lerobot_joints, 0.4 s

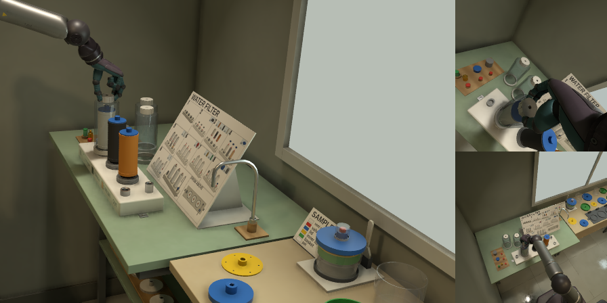R joints -51 27 -55 93 43 39 -33, 595 119 239, -1 1 -100, 97 22 -1, 34, tips 14 22 124, 24 71 126, 6 70 125, -10 41 57, -22 41 52. Torso joints 627. Base. Camera 90 -1597 744, 46 82 -35, 89 -46 8
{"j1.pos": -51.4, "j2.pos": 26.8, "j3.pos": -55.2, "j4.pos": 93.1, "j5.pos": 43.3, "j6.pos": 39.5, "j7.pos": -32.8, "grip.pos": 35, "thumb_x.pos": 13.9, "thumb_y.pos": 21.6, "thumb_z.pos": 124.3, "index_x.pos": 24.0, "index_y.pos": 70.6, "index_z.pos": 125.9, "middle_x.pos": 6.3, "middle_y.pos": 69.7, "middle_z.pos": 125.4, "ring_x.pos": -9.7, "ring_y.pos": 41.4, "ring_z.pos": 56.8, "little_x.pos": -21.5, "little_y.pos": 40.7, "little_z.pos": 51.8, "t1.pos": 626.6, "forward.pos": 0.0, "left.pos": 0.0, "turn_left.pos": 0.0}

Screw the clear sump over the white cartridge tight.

{"j1.pos": -69.0, "j2.pos": 53.5, "j3.pos": -85.1, "j4.pos": 83.9, "j5.pos": 33.3, "j6.pos": 58.4, "j7.pos": 34.6, "grip.pos": 19, "thumb_x.pos": 17.0, "thumb_y.pos": 43.0, "thumb_z.pos": 119.4, "index_x.pos": 22.2, "index_y.pos": 58.1, "index_z.pos": 122.9, "middle_x.pos": 5.9, "middle_y.pos": 59.3, "middle_z.pos": 122.3, "ring_x.pos": -10.7, "ring_y.pos": 42.4, "ring_z.pos": 55.8, "little_x.pos": -21.5, "little_y.pos": 41.7, "little_z.pos": 50.8, "t1.pos": 626.5, "forward.pos": -0.1, "left.pos": 0.0, "turn_left.pos": 0.0}
